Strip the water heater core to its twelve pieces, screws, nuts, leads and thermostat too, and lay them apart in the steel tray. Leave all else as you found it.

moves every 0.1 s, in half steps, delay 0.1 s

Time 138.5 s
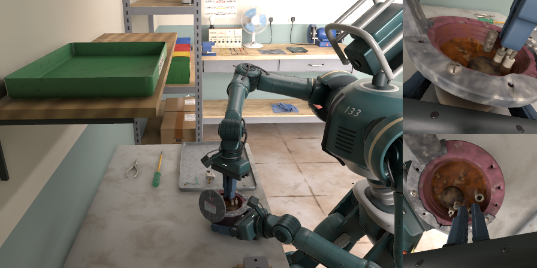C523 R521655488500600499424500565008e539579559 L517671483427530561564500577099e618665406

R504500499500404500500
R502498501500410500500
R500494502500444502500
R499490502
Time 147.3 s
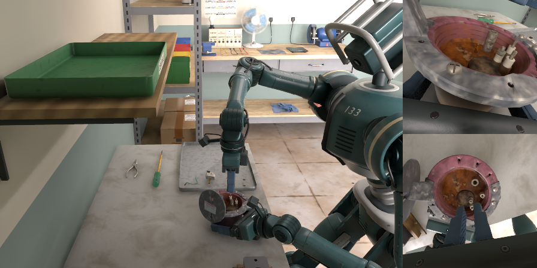C523 R522646483500600500513500599013e540573554 L516671482427530561564500577099e618664406

R500532500500502500500
R500538502e497512495
R500536502
R500530500
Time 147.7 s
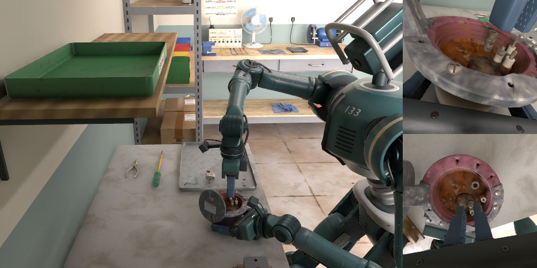C523 R522651483500600500514500599013e540575554 L517671482427530561564500577099e618664406

R500522500
hold
hold
hold
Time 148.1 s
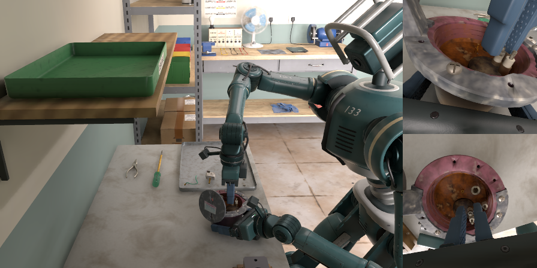C523 R522656483500600500514500599013e539577553 L517671482427530561564500577099e618664406

R500500500500490500487
R500500500500478500500
R500500498500460500500
R500500498500442500500
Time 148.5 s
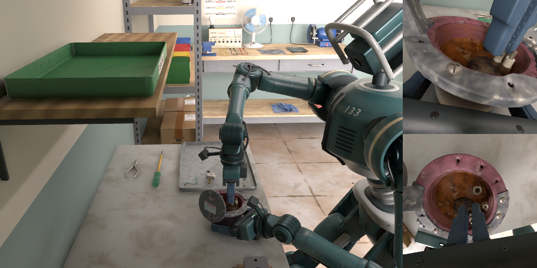C523 R522656483500600500506500600008e539578553 L517671482427530561564500577099e618664406

R500500498500434502500
R500500498500438502500
R500500500500462500500
R500500500
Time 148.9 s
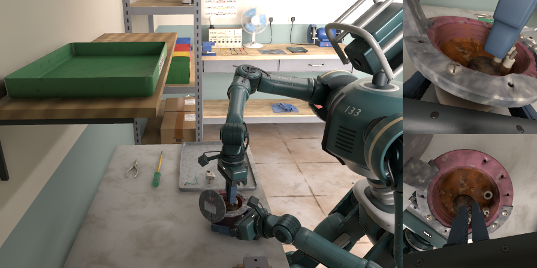C523 R522656483499600500461500592007e539580553 L516671482426530561564500577099e618665406

hold
hold
R500500502500514500510
R499500502500532500505
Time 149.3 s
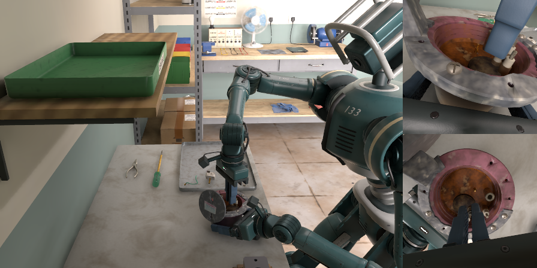C523 R522656482500600500456500590007e539580553 L516671482426530561564500577099e618665406

R499500502500558500500
R500500502500582500500
R502500501500590500500e503484497
R500498502500586500500
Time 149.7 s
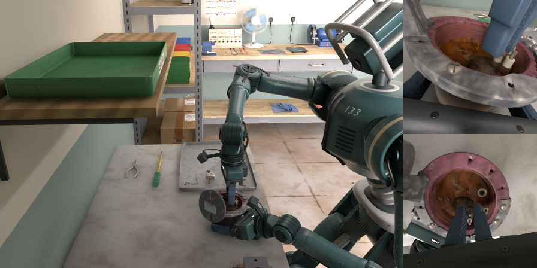C523 R522656483500600500497500600012e539579554 L516671482427530561564500577099e618664406

R500500502500554500500
hold
R500500500500502500500
hold
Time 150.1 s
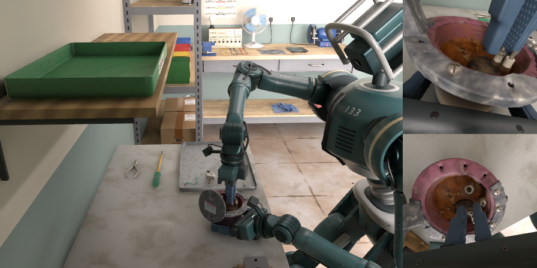C523 R522656483499600500538500593012e539577553 L516671482427530561564500577099e618664406

R500500500500498500494
R500500500500486500500
R500500498500468500500
R500500498500442500500
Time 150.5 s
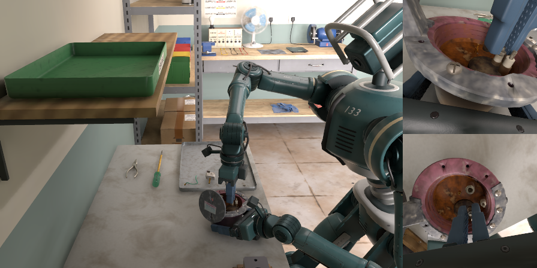C523 R522656483500600500526500596008e539577553 L516671482427530561564500577099e618664406

R501500498500420500500
R501500498500410500500
R501500498500414500500
R500500498500446500500
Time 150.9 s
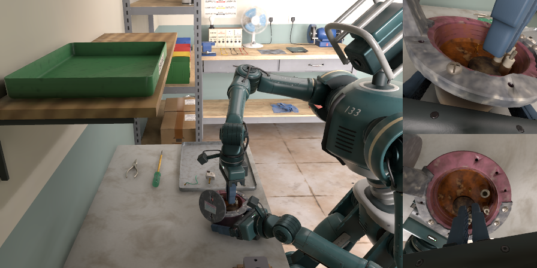C523 R522656483500600500471500596008e539579554 L517671482427530561564500577099e618665406

R500500500
hold
R500500502500500500500
hold
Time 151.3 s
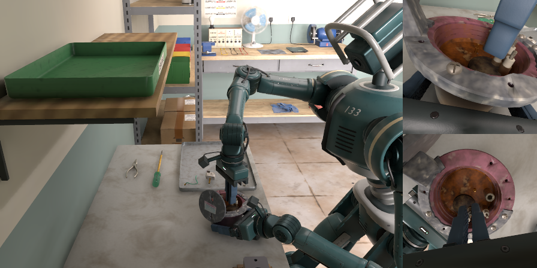C523 R522656482500600500457500590008e538580554 L517671482427530561564500577099e618665406

R500500500500502500505
R500500502500514500500
R500500502500530500500e501492496
R500500502500558500500
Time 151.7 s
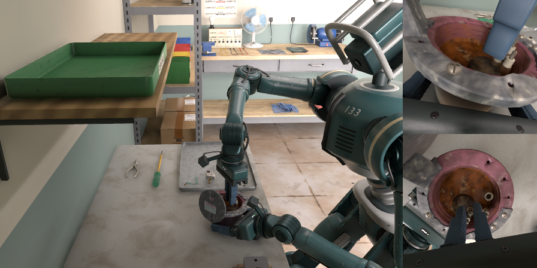C523 R522656483500600500467500594013e539580554 L517671482427530561564500577099e618664406

R499498502500582500500
R500498502500590500500
R500500502500586500500
R500500502500554500500
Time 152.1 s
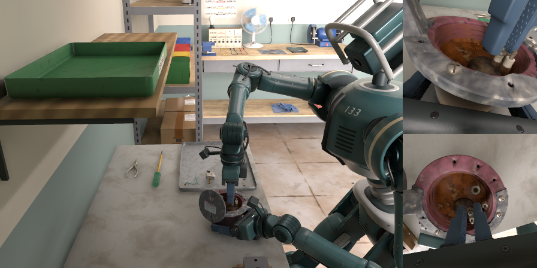C523 R522656483499600500523500597013e539578553 L517671482427530561564500577099e618664406

hold
hold
hold
R500500500500486500494
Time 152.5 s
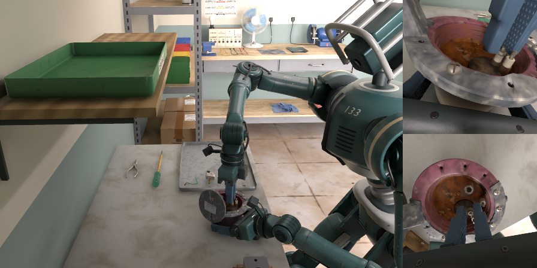C523 R522656483499600500538500593013e539577553 L517671482427530561564500577099e618664406

R500500498500468500500
R500500498500442500500
R499500496500420500500
R501500498500410500500e499504496
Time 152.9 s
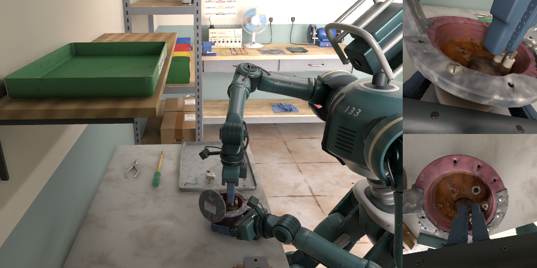C523 R522656483500600500505500600008e539578554 L517671482427530561564500577099e618664406

R501500498500414500497
R501500498500446500500
R500500500500480500500
hold
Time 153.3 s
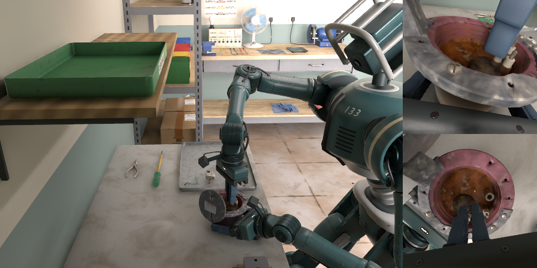C523 R522656482500600500456500590007e539579553 L517671482427530561564500577099e618665406

hold
R500500502500516500505
R500500502500534500500
R499500502500558500500
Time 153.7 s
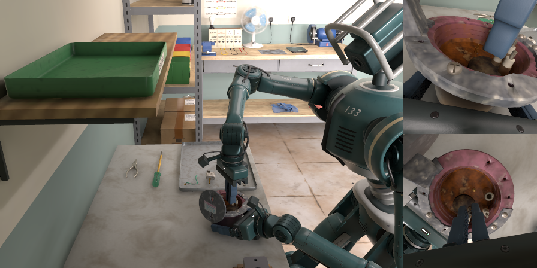C523 R522656483500600500467500595007e539579553 L517671483427530561564500577099e618665406

R499500504500580500500
R501500504502590500500
R501500504502586500500
R500500500500554500500
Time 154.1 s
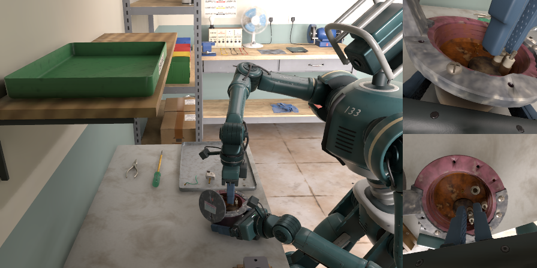C523 R522656483500600500522500597012e539577553 L517671482427530561564500577099e618665406

hold
R502500500500502500500
hold
R500500500500500500500
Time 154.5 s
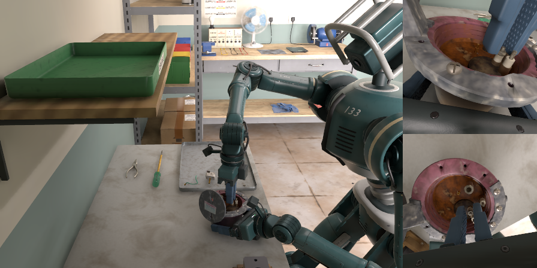C523 R522656483500600500538500593012e539577553 L517671482427530561564500577099e618665406

R500500500500498500494
R500500500500486500500
R500500498500470500500
R500500498500442500500
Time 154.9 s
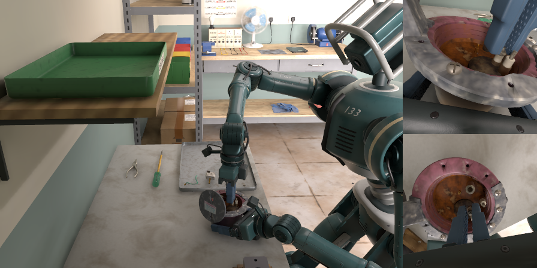C523 R522656483500600500527500596008e539577553 L517671482427530561564500577099e618665406

R500500498500418500500
R500500498500410500500
R500500498500414500500
R500500498500446500500
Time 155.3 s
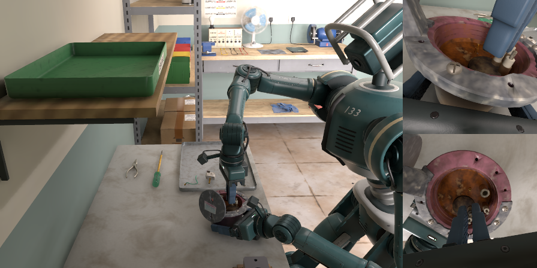C523 R522656483500600500464500593008e539580553 L517671482427530561564500577099e618665406

R500500500
hold
R500500500500500500500
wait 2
R500500502500514500504
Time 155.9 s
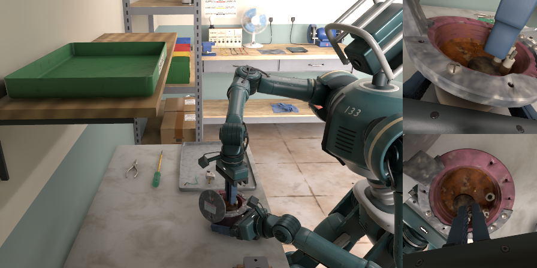C523 R522656482500600500456500590008e539580553 L516671482426530561564500577099e618665406

R500500502500532500500
R499500502500558500500e503484495
R499500502500582500500
R500498502500592500500
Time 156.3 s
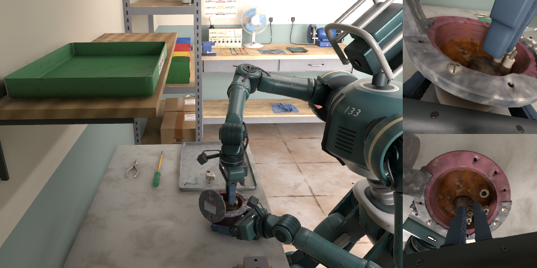C523 R521656483500600500497500600012e539578553 L516671482427530561564500577099e618665406

R503500503500586500500
R500500502500554500500
R500500500
hold
